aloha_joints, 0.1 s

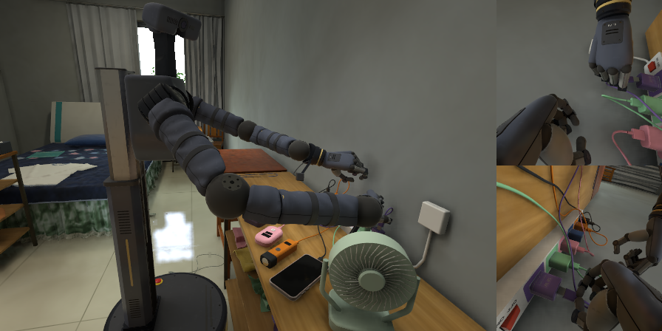R joints 40 50 -39 62 131 -44 -154, 697 -364 106, 91 8 -41, -7 100 4, 0, tips 16 38 107, 20 51 109, 6 45 62, -10 43 56, -22 42 51. L joints 69 -13 -84 56 -7 -42 41, 685 -232 175, 77 4 -64, -42 78 -46, 10, tips 17 -30 106, 17 -65 108, 6 -44 74, -10 -40 66, -21 -39 60. Torso joints 679. Base. Camera 182 -942 442, 17 95 -28, 99 -17 3
[1.200, -0.225, -1.470, 0.971, -0.114, -0.736, 0.709, 0.10, 0.017, -0.030, 0.106, 0.017, -0.065, 0.108, 0.006, -0.044, 0.074, -0.010, -0.040, 0.066, -0.021, -0.039, 0.060, 0.703, 0.870, -0.685, 1.091, 2.292, -0.767, -2.682, 0.00, 0.016, 0.038, 0.107, 0.020, 0.051, 0.109, 0.006, 0.045, 0.062, -0.010, 0.043, 0.056, -0.022, 0.042, 0.051, 0.679, 0.000, 0.000, 0.000]

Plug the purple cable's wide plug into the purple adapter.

[1.200, -0.226, -1.470, 0.969, -0.114, -0.735, 0.709, 0.11, 0.017, -0.029, 0.107, 0.017, -0.065, 0.108, 0.006, -0.044, 0.074, -0.010, -0.040, 0.066, -0.021, -0.039, 0.060, 0.700, 0.866, -0.683, 1.087, 2.292, -0.768, -2.688, 0.00, 0.019, 0.049, 0.100, 0.022, 0.041, 0.101, 0.006, 0.045, 0.063, -0.010, 0.043, 0.056, -0.021, 0.042, 0.051, 0.679, 0.000, 0.000, 0.000]
